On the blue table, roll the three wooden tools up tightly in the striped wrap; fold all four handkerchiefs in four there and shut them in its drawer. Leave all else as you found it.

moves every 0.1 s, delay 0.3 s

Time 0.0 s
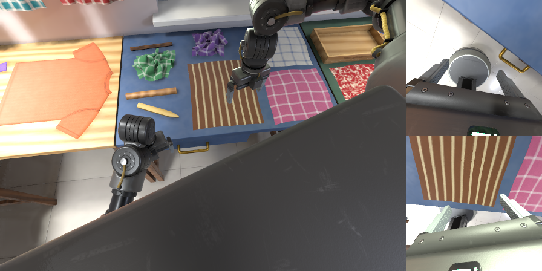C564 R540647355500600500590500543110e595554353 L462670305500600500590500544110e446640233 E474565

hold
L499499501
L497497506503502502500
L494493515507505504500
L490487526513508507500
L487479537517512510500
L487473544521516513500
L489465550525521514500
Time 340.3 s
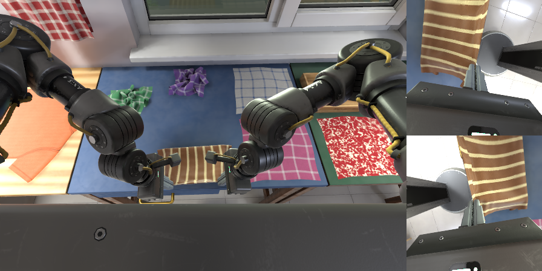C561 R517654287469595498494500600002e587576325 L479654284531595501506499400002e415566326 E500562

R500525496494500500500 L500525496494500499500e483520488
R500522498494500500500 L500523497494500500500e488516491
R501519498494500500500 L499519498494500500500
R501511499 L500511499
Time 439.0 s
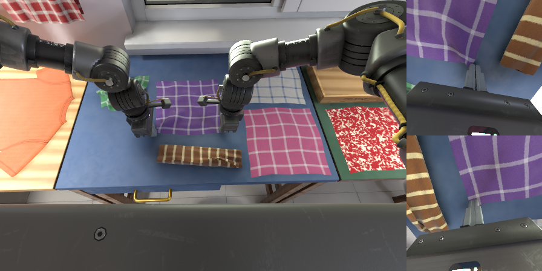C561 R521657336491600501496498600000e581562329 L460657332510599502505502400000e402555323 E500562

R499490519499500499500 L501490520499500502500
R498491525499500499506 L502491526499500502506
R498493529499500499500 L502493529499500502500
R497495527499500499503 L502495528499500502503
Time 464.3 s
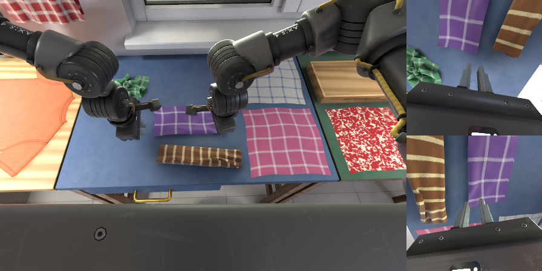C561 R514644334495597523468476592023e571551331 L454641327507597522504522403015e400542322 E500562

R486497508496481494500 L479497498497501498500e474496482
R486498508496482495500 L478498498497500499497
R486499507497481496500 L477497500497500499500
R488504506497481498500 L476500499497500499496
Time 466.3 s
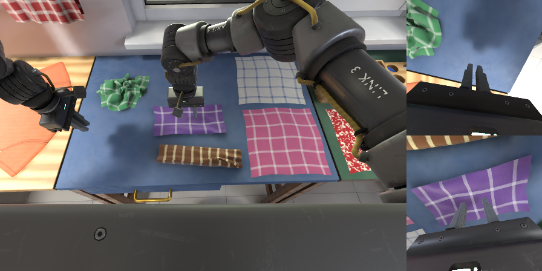C561 R490653347500600499400500496036e539551326 L412637327513599507504507400009e360540288 E500562

L500500499500500500503
L501500500500500500503
L501500500500500500497
hold
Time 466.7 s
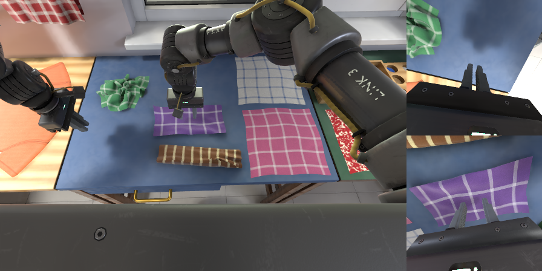C561 R490653347500600500400500496036e539553326 L411637327513599507504507400012e359542288 E500562

hold
hold
hold
hold
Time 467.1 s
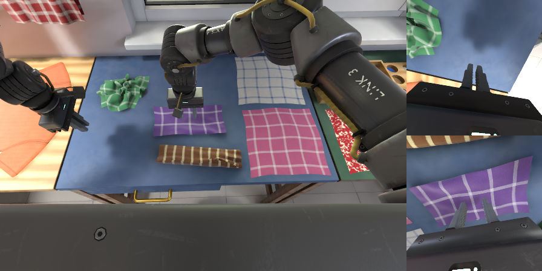C561 R490653347500600500400500496036e539552326 L411637327513599507504507400009e359542288 E500562

R501504500500500500503
R501508501500500500504 L500500500500500500503
R501511501 L500500500500500500503
R501510501 L500500500500500500503
R501508500 L500500500500500500497
R501505500
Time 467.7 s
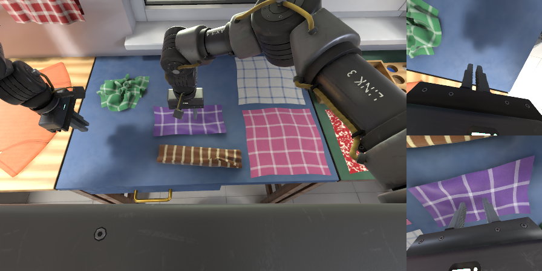C561 R490655347500600500400500496040e539554326 L411638327513599507504507400009e359542288 E500562

R500503500
R500502500
hold
hold
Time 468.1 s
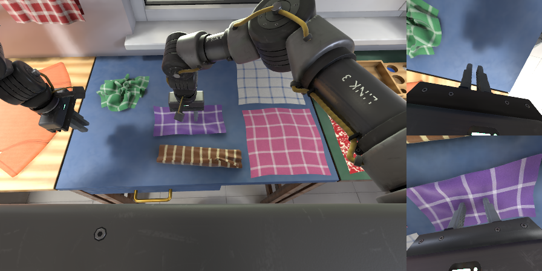C561 R490658347500600500400500496040e538556326 L411638327513599507504507400007e359542288 E500562

R500501500500500500496
hold
R500501499500500500496
hold
R501501500500500500496
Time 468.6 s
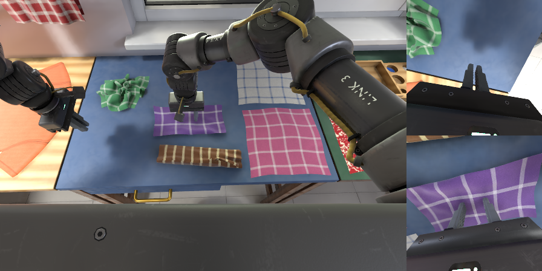C561 R490658347500600500400500496039e538556326 L411638327513599507504507400007e359542288 E500562

hold
hold
hold
R500501500500500500496
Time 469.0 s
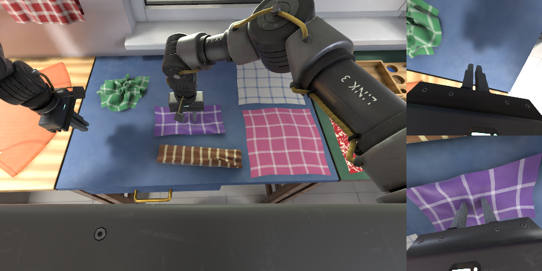C561 R490658347500600500400500496032e538557326 L411638327513599507504507400007e359542288 E500562

hold
hold
hold
R500501500500500500496
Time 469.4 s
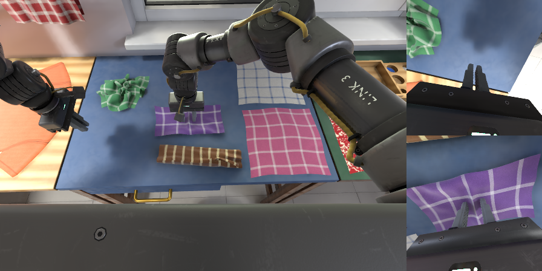C561 R490658347500600500400500496028e538557326 L411638327513599507504507400007e359542288 E500562

hold
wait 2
R501501500500500500496
hold
R501501500500500500497
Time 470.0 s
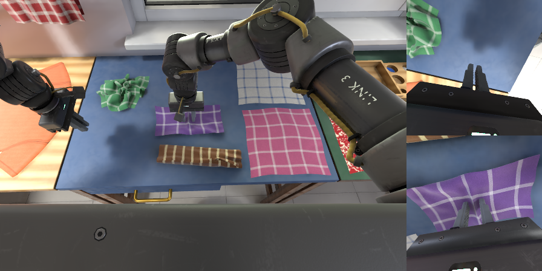C561 R490658347500600500400500496024e538557326 L411638327513599507504507400007e359542288 E500562

R500501500500500500490
R500501500500500500497
R500501500500500500505
hold
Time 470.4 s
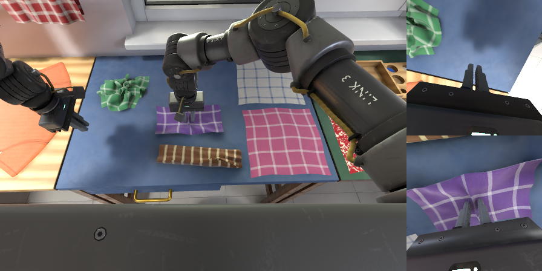C561 R490658347500600500400500496012e538556326 L411638327513599507504507400007e359542288 E500562

hold
R501501500500500500496
hold
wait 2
R500501500500500500497
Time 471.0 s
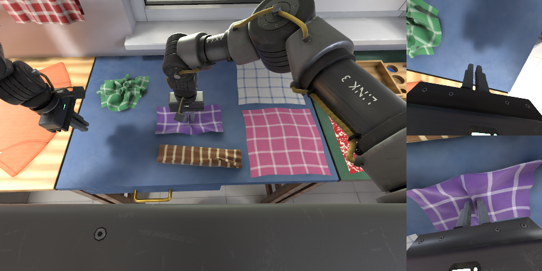C561 R490658347500600500400500496015e538557326 L411638327513599507504507400007e359542288 E500562

hold
R500501500500500500497
hold
R500501499500500500497
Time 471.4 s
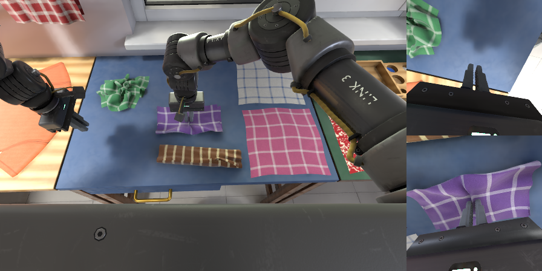C561 R490658347500600500400500496008e538556326 L411638327513599507504507400007e359542288 E500562

hold
hold
R501501500500500500506
hold
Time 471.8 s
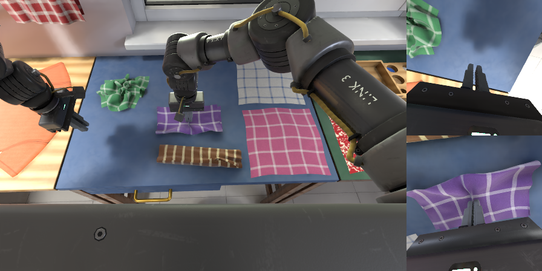C561 R490658347500600500400500496002e538557326 L411638327513599507504507400007e359542288 E500562

hold
hold
hold
R500501500500500500510
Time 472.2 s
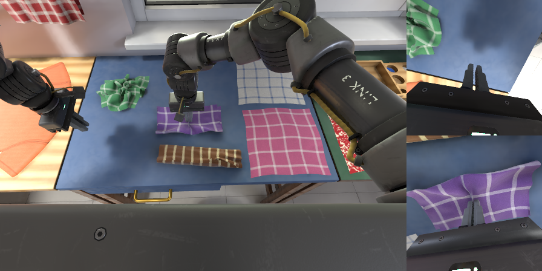C561 R490658347500600500400500496002e539556326 L411638327513599507504507400007e359542288 E500562

hold
hold
hold
R500502500500500499508
hold
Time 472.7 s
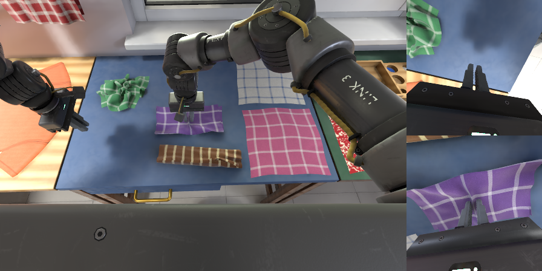C561 R490658347500600500400500496012e539557326 L411638327513599507504507400007e359542288 E500562

hold
hold
R501502500499500500509
hold
